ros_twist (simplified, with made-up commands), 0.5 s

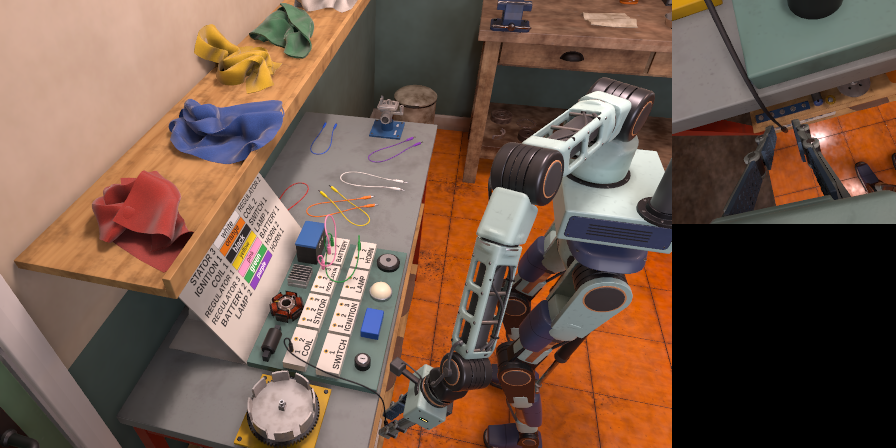R 386 505 703, 44 -2 -90, -2 -100 1, 30. Base. Camera 333 1026 1721, 21 -72 -66, -97 -25 -3

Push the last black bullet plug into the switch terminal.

twist: {linear: {x: 0.002, y: -0.001, z: -0.001}, angular: {x: 0.00, y: 0.00, z: 0.00}}
gripper: {position: 0.000}
cmd_vel: {linear: {x: 0.000, y: 0.000}, angular: {z: 0.000}}
